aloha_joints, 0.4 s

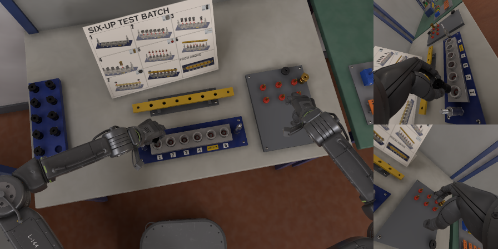R joints 112 75 -113 106 74 -55 37, 542 -371 183, 0 0 -100, 100 0 0, 52, tips 13 7 105, 20 71 105, 6 72 105, -8 33 56, -18 32 50. L joints 97 42 -109 110 79 -39 19, 500 59 113, 0 1 -100, -57 82 0, 21, tips 13 -22 104, 20 -55 105, 6 -56 105, -9 -35 47, -18 -36 43. Torso joints 751. Base. Camera 264 -34 1170, 25 -1 -97, -6 -100 0
[1.699, 0.730, -1.903, 1.922, 1.372, -0.685, 0.325, 0.26, 0.013, -0.022, 0.104, 0.020, -0.055, 0.105, 0.006, -0.056, 0.105, -0.009, -0.035, 0.047, -0.018, -0.036, 0.043, 1.960, 1.306, -1.977, 1.842, 1.285, -0.964, 0.643, 0.65, 0.013, 0.007, 0.105, 0.020, 0.071, 0.105, 0.006, 0.072, 0.105, -0.008, 0.033, 0.056, -0.018, 0.032, 0.050, 0.751, 0.000, 0.000, 0.000]

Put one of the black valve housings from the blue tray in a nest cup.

[1.643, 0.719, -1.916, 1.897, 1.337, -0.637, 0.291, 0.07, 0.014, -0.036, 0.100, 0.019, -0.047, 0.103, 0.005, -0.048, 0.103, -0.009, -0.035, 0.047, -0.018, -0.036, 0.043, 1.960, 1.306, -1.977, 1.842, 1.285, -0.964, 0.643, 0.65, 0.013, 0.007, 0.105, 0.020, 0.071, 0.105, 0.006, 0.072, 0.105, -0.008, 0.033, 0.056, -0.017, 0.032, 0.050, 0.751, 0.000, 0.000, 0.000]
